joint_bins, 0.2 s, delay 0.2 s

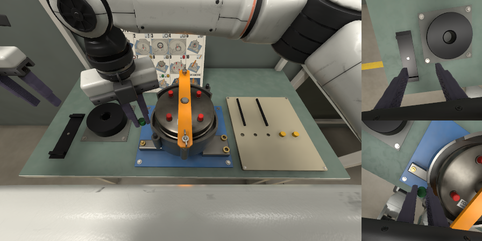R joints 99 -6 -86 87 99 -94 73, 345 111 203, -1 -1 -100, 37 -93 1, 19. L joints 91 75 -80 99 92 -101 23, 425 437 192, 0 0 -100, -1 -100 0, 60. Torso joints 340. Base. Head 0 57. Camera 140 0 521, 54 0 -84, 0 -100 0

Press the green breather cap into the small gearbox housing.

112 121 114 120 114 140 127 19 128 128 128 128 128 128 128 119 128 128 128 128 128 128
